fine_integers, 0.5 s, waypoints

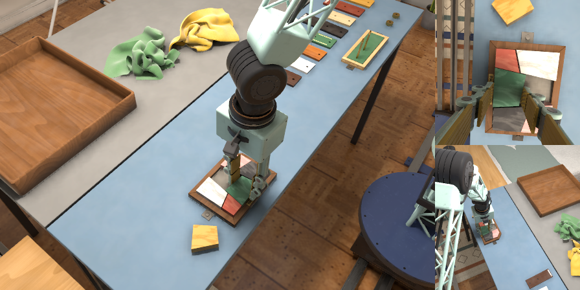R 477 617 43, 0 0 -100, 100 -8 0, 53. Camera 224 1064 799, 38 -51 -77, -80 -60 0
47691,61665,4293,23024,21357,-26,5323

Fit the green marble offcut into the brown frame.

47694,61661,4295,23043,21351,-39,6449
